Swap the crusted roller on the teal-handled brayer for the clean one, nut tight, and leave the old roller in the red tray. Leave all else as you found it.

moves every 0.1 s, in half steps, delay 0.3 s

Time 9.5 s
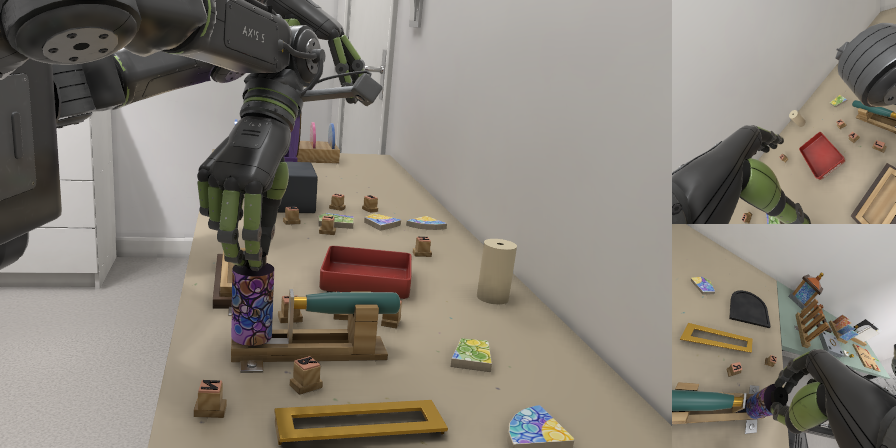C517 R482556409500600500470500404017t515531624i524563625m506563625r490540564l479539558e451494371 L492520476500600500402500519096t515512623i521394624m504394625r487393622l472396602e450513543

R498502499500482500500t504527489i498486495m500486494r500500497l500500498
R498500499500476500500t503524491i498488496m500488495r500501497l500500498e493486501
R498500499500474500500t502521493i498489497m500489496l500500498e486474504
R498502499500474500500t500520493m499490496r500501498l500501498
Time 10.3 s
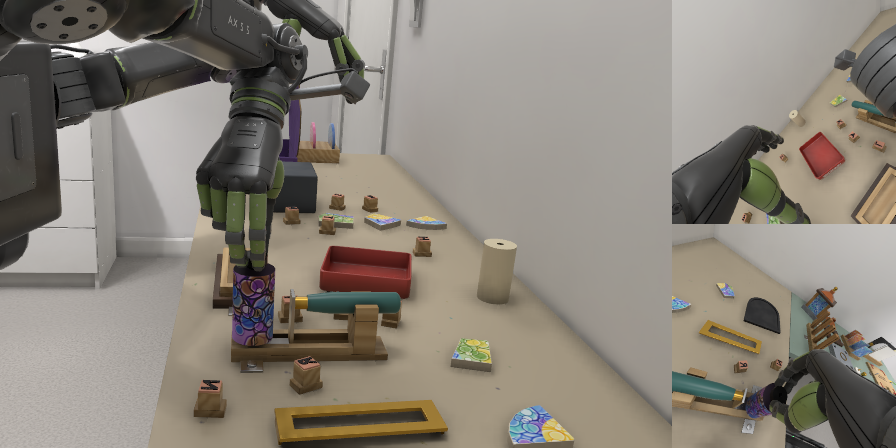C517 R481556409500600500492500400017t519531624i524564626m506562625r490541558l479541552e448489371 L492520476500600500402500519096t515512623i521394624m504394625r487393622l472396602e450513542

R498502499500468500500t493516495i499490497
R500502500503464499500t492515495m500494498r500501499
R500500500502464501500t491516495
R498500499500476500500e493492492
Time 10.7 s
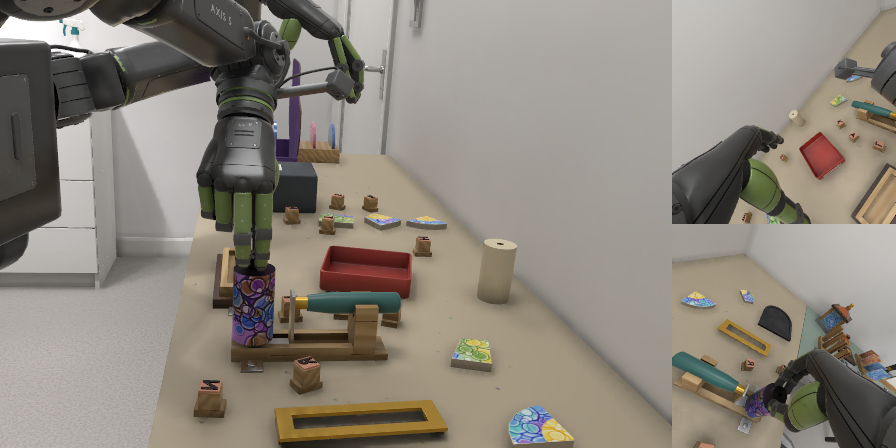C517 R481556409500600499513499401017t521531624i523563626m506562625r490542556l478542551e446486369 L492520476500600500402500519096t515512623i521394624m504394625r487393622l472396602e450513542

hold
Rt490516494m500493497
hold
R496500500500496500500
